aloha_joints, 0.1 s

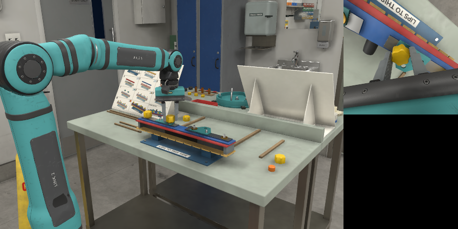R joints 12 -10 110 0 80 -43, 543 -100 111, 0 0 -100, -51 86 0, 35. Base. Camera -461 -635 477, 85 44 -30, 46 -89 -3
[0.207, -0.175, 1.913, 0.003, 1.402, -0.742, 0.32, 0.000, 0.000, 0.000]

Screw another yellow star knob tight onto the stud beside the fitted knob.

[0.208, -0.179, 1.915, 0.003, 1.403, -0.097, 0.23, 0.000, 0.000, 0.000]
